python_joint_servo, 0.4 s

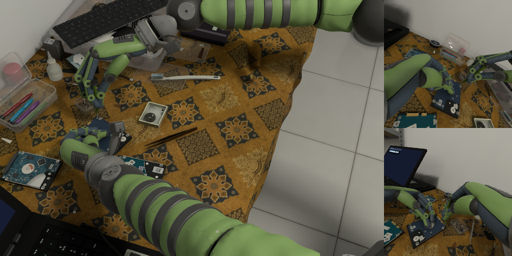R joints 12 85 69 38 -51 30 -18, 933 10 802, 18 52 -83, 83 38 42, 0, tips 15 38 146, 23 46 143, 6 51 144. L joints 10 67 21 63 52 5 -32, 914 59 759, 23 -79 -57, -95 -30 4, 0, tips 15 -32 146, 22 -51 144, 0 -33 81. Torso joints 312. Camera 531 489 1453, 24 -58 -78, -92 -38 0
right.servo_j([0.207, 1.490, 1.200, 0.668, -0.892, 0.526, -0.321])
right.gripper.move(0.000)
right.move_thumb(0.015, 0.038, 0.146)
right.move_index(0.023, 0.046, 0.143)
right.move_middle(0.006, 0.051, 0.144)
left.servo_j([0.178, 1.170, 0.359, 1.093, 0.912, 0.091, -0.564])
left.gripper.move(0.000)
left.move_thumb(0.015, -0.032, 0.146)
left.move_index(0.022, -0.051, 0.144)
left.move_middle(0.000, -0.033, 0.081)
torso.move(0.312)

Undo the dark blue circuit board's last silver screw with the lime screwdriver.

right.servo_j([0.205, 1.469, 1.186, 0.680, -0.892, 0.531, -0.296])
right.move_thumb(0.016, 0.055, 0.144)
right.move_index(0.021, 0.040, 0.141)
right.move_middle(0.005, 0.037, 0.136)
left.servo_j([0.180, 1.173, 0.364, 1.093, 0.910, 0.087, -0.569])
left.move_thumb(0.013, -0.031, 0.145)
left.move_index(0.021, -0.051, 0.144)
left.move_middle(0.000, -0.034, 0.081)
